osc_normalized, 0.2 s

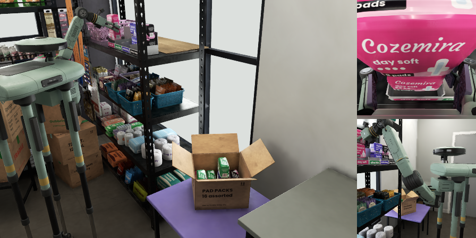R 772 47 1411, 77 -43 -47, -49 -87 1, 87. Base. Camera -920 -1337 1641, 81 43 -40, 46 -89 -2

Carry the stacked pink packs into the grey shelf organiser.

[0.173, -0.092, -0.048, 0.028, 0.028, -0.006, -0.42, 0.000, 0.000, 0.000]
